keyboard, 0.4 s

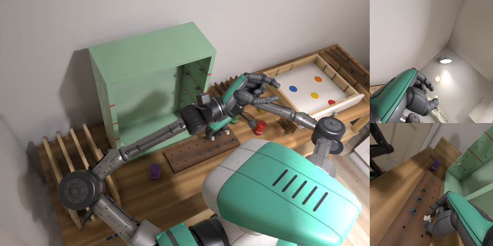R 235 1084 700, -4 100 -3, -91 -5 -41, 9, tips 15 30 124, 16 63 126, 6 44 74, -10 41 66, -21 39 59. L 285 551 504, 97 -11 -20, -16 30 -94, 9, tips 15 -30 124, 15 -65 125, 7 -43 74, -10 -40 66, -22 -39 59. Base. Camera 1126, 8 81 57, 99 -10 0

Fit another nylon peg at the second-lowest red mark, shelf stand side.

R> f1 x8 thumb 0 3 -2 index 0 -5 -2 middle 0 0 -2 ring 0 0 -2
